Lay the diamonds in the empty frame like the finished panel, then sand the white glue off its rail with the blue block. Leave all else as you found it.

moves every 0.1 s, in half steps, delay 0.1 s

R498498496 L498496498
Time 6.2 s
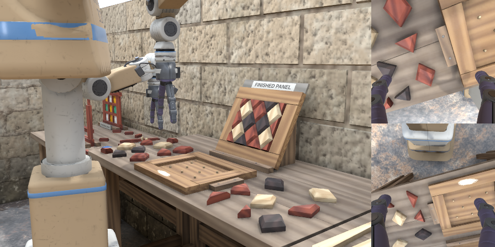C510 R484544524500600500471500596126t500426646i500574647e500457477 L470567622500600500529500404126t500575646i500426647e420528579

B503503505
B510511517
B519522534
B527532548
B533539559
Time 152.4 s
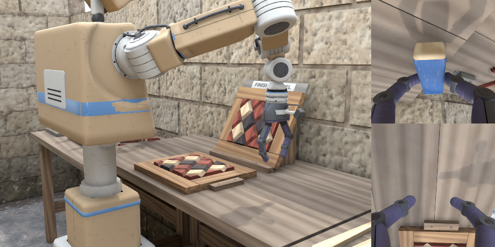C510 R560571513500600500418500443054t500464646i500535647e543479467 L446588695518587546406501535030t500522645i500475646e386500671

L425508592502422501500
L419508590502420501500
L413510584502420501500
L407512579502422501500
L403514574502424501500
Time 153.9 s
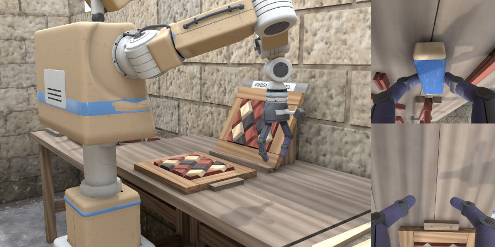C510 R560571513500600500418500443054t500464646i500535647e543479467 L403616730463587534432500426030t500522645i500475646e409523667

L501510496
hold
hold
hold
L498496496t500475489i500539481
Lt500491497i500515496
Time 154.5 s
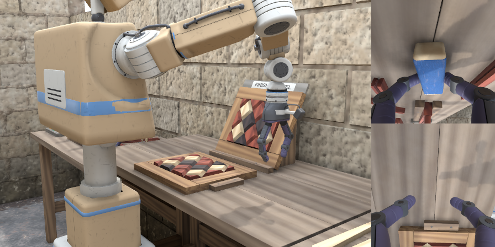C510 R560571513499600500418499443054t500464646i500535647e543479467 L403618730463587534432500426030t500522645i500475646e410525666

L498494496t500501500i500499500
L498490496t500503500i500497500
L498472496t500504500i500495500
L498452496t500511500i500491500e483456518
L498432496
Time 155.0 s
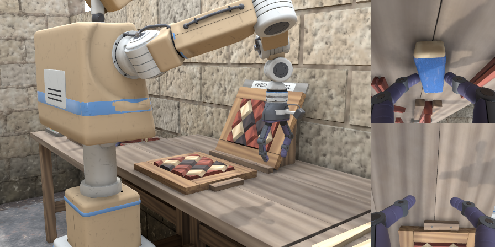C510 R560571513500600500418499443054t500464646i500535647e543479467 L404614730464587534432500426040t500527645i500471646e407519669

L498422496i500496500
L498416496
L498418496t500500501
L498428496t500500501
L499442497
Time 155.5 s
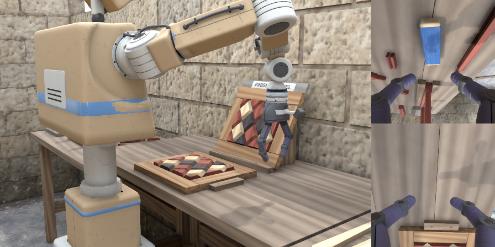C510 R560571513499600500418499443054t500464646i500535647e543479467 L403595730464587534432501427054t500535646i500465646e398506671

L499464497
hold
hold
hold
hold
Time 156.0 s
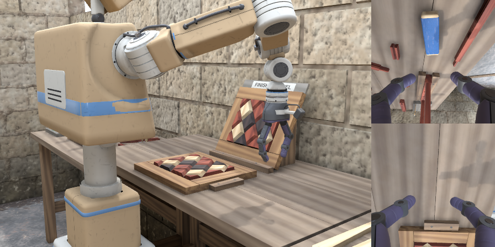C510 R560571513500600500418499443054t500464646i500535647e543479467 L403589730463587534432500426054t500535646i500465646e397504671

hold
L501494496
hold
hold
hold
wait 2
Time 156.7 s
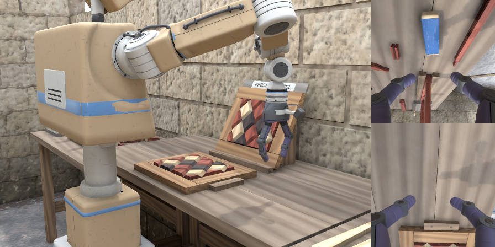C510 R560571513500600500418499443054t500464646i500535647e543479467 L404589730463587534432500426054t500535646i500465646e397504671

hold
hold
hold
hold
hold
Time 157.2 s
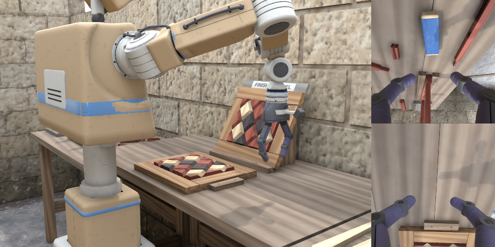C510 R560571513500600500418499443054t500464646i500535647e543479467 L404589730463587534432500426054t500535646i500465646e397504671

done
